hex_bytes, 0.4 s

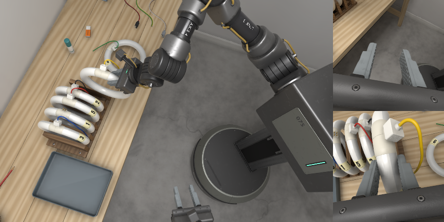R -113 837 393, -66 72 22, 31 -1 95, 29. L 129 833 15, -14 56 82, 99 9 11, 39. Camera 1141, 9 95 31, 100 -9 0

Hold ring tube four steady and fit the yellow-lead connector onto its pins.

87F79BC42800800800FFF8007FF7FF800800800A4A
